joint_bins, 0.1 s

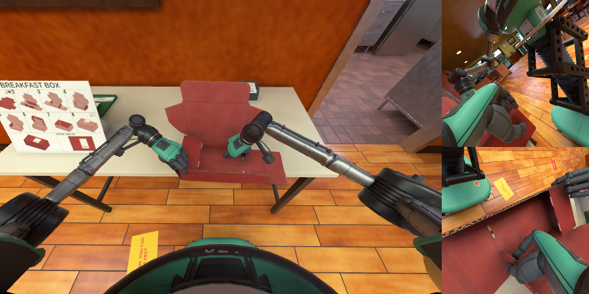R joints 47 34 -61 99 53 -74 -57, 470 -91 835, 38 -33 -86, -18 89 -42, 28, tips 19 32 123, 18 45 123, -1 105 123, -10 43 56, -22 42 51. L joints 33 39 -37 81 109 -99 -97, 372 147 863, -22 -37 -90, 49 76 -43, 22, tips 16 -17 124, 16 -64 123, 6 -45 71, -9 -41 64, -21 -39 58. Torso joints 300. Base. Head 0 48. Camera 105 1 1349, 62 0 -79, 0 -100 0

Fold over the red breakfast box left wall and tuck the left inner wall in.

128 128 128 127 128 128 128 34 128 128 128 128 128 128 128 128 128 128 128 128 128 128 128 128 127 128 125 127 128 126 17 129 126 127 128 130 127 128 127 126 128 128 127 128 127 127 128 128 128 128 128 128
